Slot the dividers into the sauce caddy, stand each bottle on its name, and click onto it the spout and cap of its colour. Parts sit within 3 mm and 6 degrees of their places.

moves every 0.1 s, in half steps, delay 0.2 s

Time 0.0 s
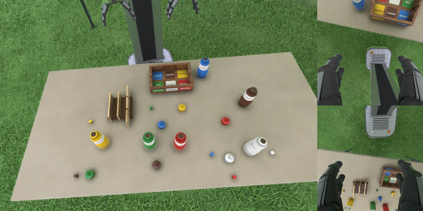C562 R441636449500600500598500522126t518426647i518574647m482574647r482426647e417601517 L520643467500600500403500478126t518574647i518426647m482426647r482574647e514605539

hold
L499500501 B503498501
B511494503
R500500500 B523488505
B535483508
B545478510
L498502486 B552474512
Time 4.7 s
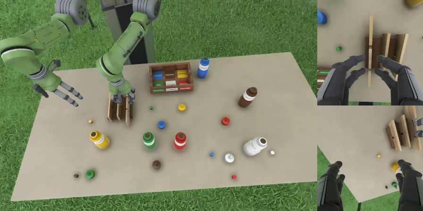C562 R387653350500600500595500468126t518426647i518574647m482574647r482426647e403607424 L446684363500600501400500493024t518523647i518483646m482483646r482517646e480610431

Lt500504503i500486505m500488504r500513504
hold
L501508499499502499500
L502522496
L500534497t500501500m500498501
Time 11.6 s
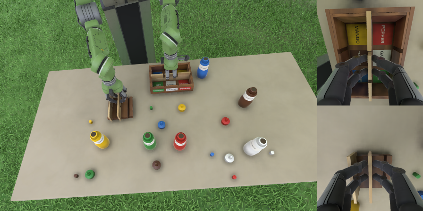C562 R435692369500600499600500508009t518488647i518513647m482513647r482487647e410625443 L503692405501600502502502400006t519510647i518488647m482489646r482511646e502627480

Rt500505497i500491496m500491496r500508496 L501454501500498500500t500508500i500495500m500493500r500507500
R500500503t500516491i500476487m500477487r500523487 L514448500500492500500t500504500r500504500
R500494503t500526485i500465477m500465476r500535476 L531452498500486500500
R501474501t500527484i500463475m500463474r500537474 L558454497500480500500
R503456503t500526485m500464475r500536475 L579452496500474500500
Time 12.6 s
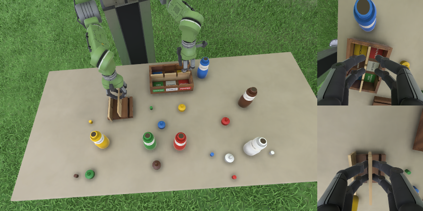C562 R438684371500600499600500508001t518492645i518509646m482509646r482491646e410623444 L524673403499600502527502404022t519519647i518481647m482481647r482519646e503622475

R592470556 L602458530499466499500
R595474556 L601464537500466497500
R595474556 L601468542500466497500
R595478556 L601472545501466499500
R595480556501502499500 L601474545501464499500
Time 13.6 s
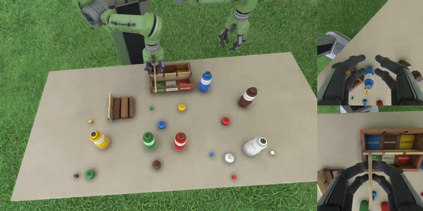C562 R485672398498600499600502507001t518492645i518509646m482509646r482491646e422622440 L577655420499600501577501436022t519519647i518481647m482481647r482519646e519614465

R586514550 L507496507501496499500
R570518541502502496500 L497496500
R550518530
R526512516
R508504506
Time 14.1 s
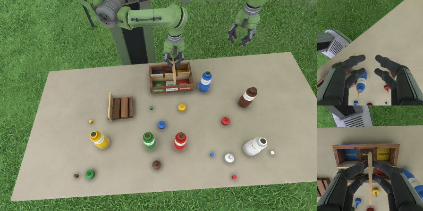C562 R508674412499600499600501506001t518492645i518509646m482509646r482491646e436620438 L585653423500600501583500444022t519519647i518481647m482481647r482519646e523612464

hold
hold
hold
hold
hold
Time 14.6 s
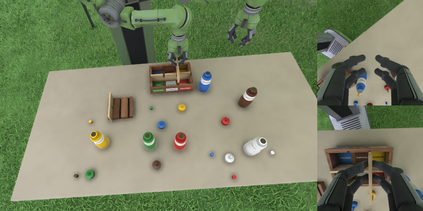C562 R512676414500600500600500506001t518492645i518509646m482509646r482491646e439620438 L584653423500600501583500444022t519519647i518481647m482481647r482519646e523612464

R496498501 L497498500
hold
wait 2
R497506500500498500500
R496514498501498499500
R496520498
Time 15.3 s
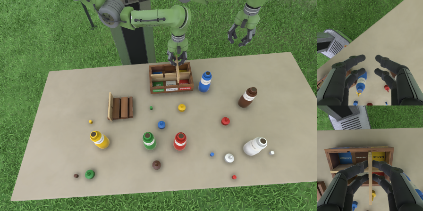C562 R511676414500600500600500506001t518492645i518509646m482509646r482491646e438620438 L584653423500600501583500444022t519519647i518481647m482481647r482519646e523612464

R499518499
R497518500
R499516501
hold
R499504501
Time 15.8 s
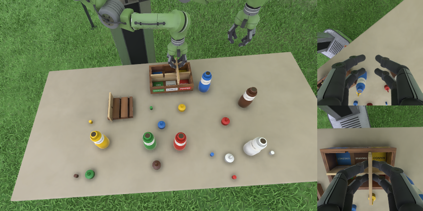C562 R511680413500600501600500507001t518492645i518509646m482509646r482491646e438621438 L584653423500600501583500444022t519519647i518481647m482481647r482519646e523612464

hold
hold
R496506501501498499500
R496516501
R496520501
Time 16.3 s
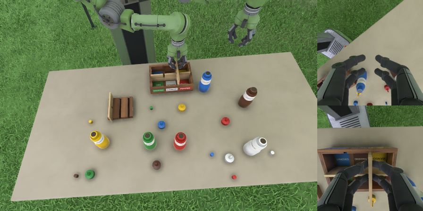C562 R511682413500600501600500506001t518492645i518509646m482509646r482491646e438622438 L584653423500600501583500444022t519519647i518481647m482481647r482519646e523612464

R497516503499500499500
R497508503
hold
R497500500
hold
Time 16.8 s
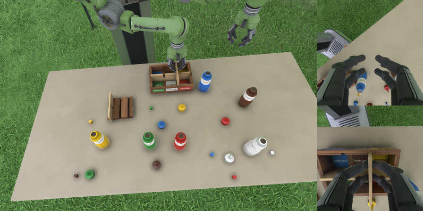C562 R511686413501600501600499507001t518492645i518509646m482509646r482491646e437623438 L584653423500600501583500444022t519519647i518481647m482481647r482519646e523612464

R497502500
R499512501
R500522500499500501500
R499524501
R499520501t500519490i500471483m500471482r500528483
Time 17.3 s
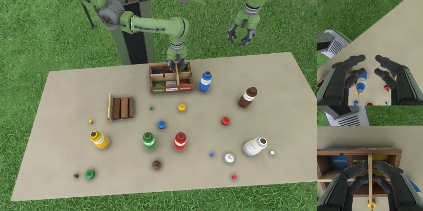C562 R511688413501600501600499507001t518492645i518509646m482509646r482491646e437623438 L584653423500600501583500444022t519519647i518481647m482481647r482519646e523612464

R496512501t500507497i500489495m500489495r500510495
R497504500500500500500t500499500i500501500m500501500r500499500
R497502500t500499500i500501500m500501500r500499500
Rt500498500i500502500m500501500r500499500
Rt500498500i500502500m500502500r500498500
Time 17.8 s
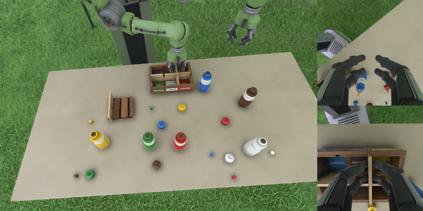C562 R511692413500600501600499507005t518490646i518511646m482510646r482490646e438623438 L584653423500600501583500444022t519519647i518481647m482481647r482519646e523612464

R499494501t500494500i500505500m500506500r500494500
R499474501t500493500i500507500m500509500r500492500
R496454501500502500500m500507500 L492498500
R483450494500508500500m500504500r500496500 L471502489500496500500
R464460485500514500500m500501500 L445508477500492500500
